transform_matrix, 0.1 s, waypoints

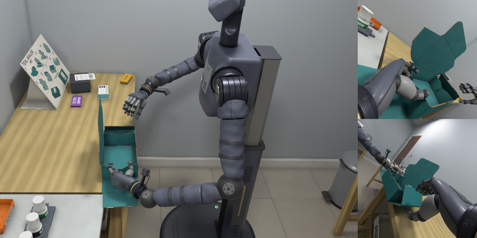R 409 -188 913, 34 56 -75, 36 66 66, 65, tips 15 6 124, 21 85 125, 4 87 125, -13 88 122, -28 91 108. L 462 138 873, 6 -99 -10, -100 -5 -7, 37, tips 26 -11 125, 18 -82 126, 6 -43 73, -10 -41 65, -22 -39 58. Base. Camera 396 1326 1880, -11 -83 -54, -99 9 7
right matrix: -0.869 0.360 0.339 0.409 0.494 0.664 0.562 -0.188 -0.023 0.656 -0.755 0.913; gripper: 0.065; thumb: 0.015 0.006 0.124; index: 0.021 0.085 0.125; middle: 0.004 0.087 0.125; ring: -0.013 0.088 0.122; little: -0.028 0.091 0.108
left matrix: -0.060 -0.997 0.056 0.462 -0.104 -0.050 -0.993 0.138 0.993 -0.066 -0.101 0.873; gripper: 0.037; thumb: 0.026 -0.011 0.125; index: 0.018 -0.082 0.126; middle: 0.006 -0.043 0.073; ring: -0.010 -0.041 0.065; little: -0.022 -0.039 0.058
base: 0.000 0.000 0.000

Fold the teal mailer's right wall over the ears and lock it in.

right matrix: -0.779 0.388 0.493 0.420 0.627 0.496 0.601 -0.174 -0.011 0.777 -0.629 0.888; gripper: 0.059; thumb: 0.015 0.012 0.125; index: 0.021 0.081 0.125; middle: 0.004 0.084 0.125; ring: -0.013 0.084 0.122; little: -0.028 0.085 0.109
left matrix: -0.054 -0.997 0.056 0.461 -0.108 -0.050 -0.993 0.138 0.993 -0.059 -0.105 0.864; gripper: 0.041; thumb: 0.015 -0.009 0.124; index: 0.015 -0.085 0.126; little: -0.021 -0.039 0.058
base: 0.000 0.000 -0.001
